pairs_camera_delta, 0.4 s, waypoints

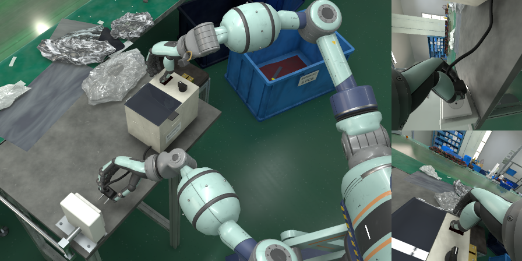R -108 -157 1261, -24 64 73, -78 -57 25, 19, tips 15 31 124, 21 64 125, 4 65 126, -12 65 122. L -221 154 1141, -63 75 21, 69 66 -30, 29, tips 17 -23 125, 21 -67 127, 4 -67 126, -12 -52 119. Camera 1088, 4 -59 -81

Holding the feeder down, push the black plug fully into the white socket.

R: position x=-1 y=+4 z=+7 rotation rx=+0.1 ry=+0.2 rz=+0.0 grip=+4 thumb thumb_x=+1 thumb_y=-4 thumb_z=+1 index index_x=+0 index_y=+0 index_z=+0 middle middle_x=+0 middle_y=-1 middle_z=-1 ring ring_x=+0 ring_y=+0 ring_z=+0 | L: position x=-6 y=+8 z=+0 rotation rx=-10.7 ry=-6.9 rz=+3.9 grip=-15 thumb thumb_x=+4 thumb_y=-51 thumb_z=-25 index index_x=-1 index_y=+32 index_z=-13 middle middle_x=+1 middle_y=+20 middle_z=-8 ring ring_x=+0 ring_y=+0 ring_z=+0
